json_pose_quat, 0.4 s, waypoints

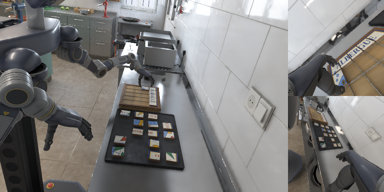R 243 -317 274, 0 0 -100, 74 67 0, 96, tips 15 -12 123, 21 106 124, 4 106 125, -13 107 122, -28 104 102. L 505 657 54, 15 0 -99, -99 7 -15, 72, tips 15 -4 124, 24 -90 125, 7 -91 125, -10 -41 60, -21 -40 55. Base. Camera 434 -831 715, 4 89 -45, 99 2 12
{"right": {"position": [0.243, -0.317, 0.274], "rotation": [0.002, -0.408, -0.913, 0.001], "gripper": 0.096, "thumb": [0.015, -0.012, 0.123], "index": [0.021, 0.106, 0.124], "middle": [0.004, 0.106, 0.125], "ring": [-0.013, 0.107, 0.122], "little": [-0.028, 0.104, 0.102]}, "left": {"position": [0.505, 0.657, 0.054], "rotation": [0.055, -0.680, 0.729, -0.052], "gripper": 0.072, "thumb": [0.015, -0.004, 0.124], "index": [0.024, -0.090, 0.125], "middle": [0.007, -0.091, 0.125], "ring": [-0.010, -0.041, 0.060], "little": [-0.021, -0.040, 0.055]}, "base": [0.000, 0.000, 0.000]}

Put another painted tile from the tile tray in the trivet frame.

{"left": {"position": [0.524, 0.499, 0.067], "rotation": [0.024, -0.484, 0.874, -0.043], "thumb": [0.015, -0.003, 0.124], "middle": [0.006, -0.091, 0.125], "ring": [-0.010, -0.040, 0.066], "little": [-0.022, -0.040, 0.059]}}
